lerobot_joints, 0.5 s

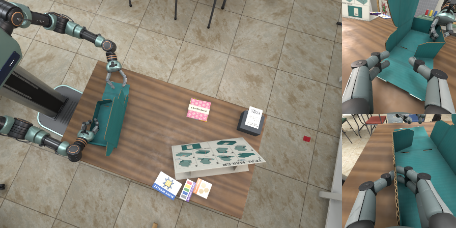R joints 23 -5 70 53 -100 -2, 500 -2 41, -17 83 -54, 98 20 -1, 0, tips 0 -13 144, 12 0 144, -12 1 145. L joints -5 32 90 101 -53 13, 524 248 58, 57 -75 -33, -78 -62 6, 41, tips 0 30 145, 12 -28 147, -12 -28 147. Torso joints 710. Base. Camera 1028 -61 1327, -11 22 -97, 90 43 -1
{"right_j1.pos": 23.4, "right_j2.pos": -5.2, "right_j3.pos": 69.7, "right_j4.pos": 52.8, "right_j5.pos": -100.1, "right_j6.pos": -1.9, "right_grip.pos": 0, "right_thumb_x.pos": 0.0, "right_thumb_y.pos": -13.3, "right_thumb_z.pos": 143.8, "right_index_x.pos": 11.5, "right_index_y.pos": 0.1, "right_index_z.pos": 144.3, "right_middle_x.pos": -11.5, "right_middle_y.pos": 0.8, "right_middle_z.pos": 145.1, "left_j1.pos": -4.8, "left_j2.pos": 32.0, "left_j3.pos": 90.5, "left_j4.pos": 100.7, "left_j5.pos": -53.0, "left_j6.pos": 12.9, "left_grip.pos": 32, "left_thumb_x.pos": 0.0, "left_thumb_y.pos": 29.8, "left_thumb_z.pos": 145.1, "left_index_x.pos": 11.5, "left_index_y.pos": -28.0, "left_index_z.pos": 146.6, "left_middle_x.pos": -11.5, "left_middle_y.pos": -28.3, "left_middle_z.pos": 146.6, "t1.pos": 710.2, "forward.pos": 0.0, "left.pos": 0.0, "turn_left.pos": 0.0}

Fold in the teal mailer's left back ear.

{"right_j1.pos": 23.7, "right_j2.pos": -4.6, "right_j3.pos": 66.7, "right_j4.pos": 55.1, "right_j5.pos": -99.3, "right_j6.pos": -3.4, "right_grip.pos": 0, "right_thumb_x.pos": 0.0, "right_thumb_y.pos": 14.1, "right_thumb_z.pos": 127.6, "right_index_x.pos": 11.5, "right_index_y.pos": -18.4, "right_index_z.pos": 133.1, "right_middle_x.pos": -11.5, "right_middle_y.pos": -20.9, "right_middle_z.pos": 131.4, "left_j1.pos": 12.6, "left_j2.pos": 19.1, "left_j3.pos": 79.7, "left_j4.pos": 79.0, "left_j5.pos": -65.7, "left_j6.pos": 39.7, "left_grip.pos": 39, "left_thumb_x.pos": 0.0, "left_thumb_y.pos": 34.0, "left_thumb_z.pos": 145.1, "left_index_x.pos": 11.5, "left_index_y.pos": -32.8, "left_index_z.pos": 146.5, "left_middle_x.pos": -11.5, "left_middle_y.pos": -32.7, "left_middle_z.pos": 146.5, "t1.pos": 709.5, "forward.pos": 0.2, "left.pos": -0.1, "turn_left.pos": 0.0}
